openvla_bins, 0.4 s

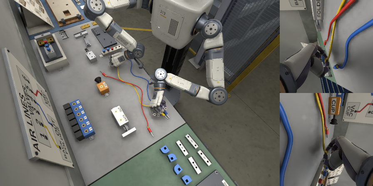R -189 -212 1060, -59 -17 79, -69 61 -39, 2, tips 18 33 107, 18 58 108, 6 44 64, -10 41 57, -22 41 52. L 126 122 876, 52 82 25, 73 -57 37, 2, tips 18 -34 107, 19 -57 109, 6 -43 64, -10 -41 57, -22 -41 52. Base. Camera 842, 4 -51 -86

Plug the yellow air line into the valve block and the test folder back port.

161 103 133 128 133 138 0 128 128 128 128 128 128 128 128 128 128 129 128 128 128 128 156 112 128 128 127 127 0 128 128 128 128 128 128 128 127 127 127 127 127 128 128 128 128 128 128
